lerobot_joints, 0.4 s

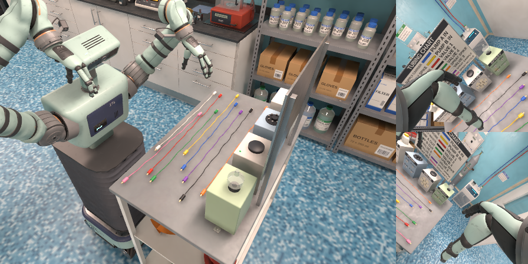R joints 170 76 -84 101 -112 140 -169, 302 -171 471, 0 0 -100, 100 0 0, 81, tips 13 -10 103, 18 89 104, 3 90 105. L joints 147 72 -82 96 144 -118 96, 460 162 410, 0 0 -100, -100 0 0, 81, tips 13 10 103, 18 -89 104, 3 -90 105. Torso joints 187. Base. Camera 894 -505 864, -39 62 -68, 84 54 1
{"right_j1.pos": 169.9, "right_j2.pos": 75.9, "right_j3.pos": -84.0, "right_j4.pos": 101.0, "right_j5.pos": -112.2, "right_j6.pos": 139.5, "right_j7.pos": -168.6, "right_grip.pos": 100, "right_thumb_x.pos": 12.6, "right_thumb_y.pos": -10.3, "right_thumb_z.pos": 103.3, "right_index_x.pos": 17.8, "right_index_y.pos": 89.0, "right_index_z.pos": 104.3, "right_middle_x.pos": 3.4, "right_middle_y.pos": 89.6, "right_middle_z.pos": 105.3, "left_j1.pos": 146.6, "left_j2.pos": 72.3, "left_j3.pos": -81.7, "left_j4.pos": 95.7, "left_j5.pos": 143.6, "left_j6.pos": -117.9, "left_j7.pos": 95.8, "left_grip.pos": 100, "left_thumb_x.pos": 12.7, "left_thumb_y.pos": 10.3, "left_thumb_z.pos": 103.3, "left_index_x.pos": 17.8, "left_index_y.pos": -89.0, "left_index_z.pos": 104.3, "left_middle_x.pos": 3.5, "left_middle_y.pos": -89.5, "left_middle_z.pos": 105.3, "t1.pos": 187.2, "forward.pos": 0.0, "left.pos": 0.0, "turn_left.pos": 0.0}

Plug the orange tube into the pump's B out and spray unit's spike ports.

{"right_j1.pos": 169.6, "right_j2.pos": 76.5, "right_j3.pos": -84.1, "right_j4.pos": 101.2, "right_j5.pos": -112.2, "right_j6.pos": 139.3, "right_j7.pos": -168.9, "right_grip.pos": 100, "right_thumb_x.pos": 12.6, "right_thumb_y.pos": -10.3, "right_thumb_z.pos": 103.3, "right_index_x.pos": 17.8, "right_index_y.pos": 89.0, "right_index_z.pos": 104.3, "right_middle_x.pos": 3.4, "right_middle_y.pos": 89.6, "right_middle_z.pos": 105.3, "left_j1.pos": 146.4, "left_j2.pos": 71.6, "left_j3.pos": -81.8, "left_j4.pos": 95.3, "left_j5.pos": 143.4, "left_j6.pos": -117.8, "left_j7.pos": 95.8, "left_grip.pos": 100, "left_thumb_x.pos": 12.7, "left_thumb_y.pos": 10.3, "left_thumb_z.pos": 103.3, "left_index_x.pos": 17.8, "left_index_y.pos": -89.0, "left_index_z.pos": 104.3, "left_middle_x.pos": 3.5, "left_middle_y.pos": -89.5, "left_middle_z.pos": 105.3, "t1.pos": 187.3, "forward.pos": 2.1, "left.pos": -2.6, "turn_left.pos": 0.1}
